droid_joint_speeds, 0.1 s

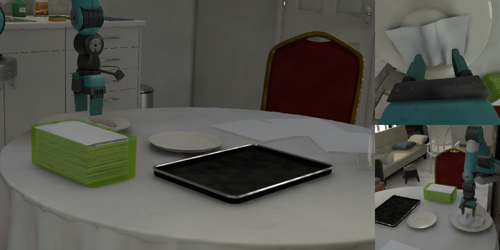R joints -40 42 134 0 4 -6, 474 108 819, 0 1 -100, 72 -69 0, 59. Torso joints 678. Camera 768 -1665 1193, 0 97 -22, 100 1 4

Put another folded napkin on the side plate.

[0.58, -0.46, 0.36, -0.01, 0.11, -0.58, 0.33, 0.000]
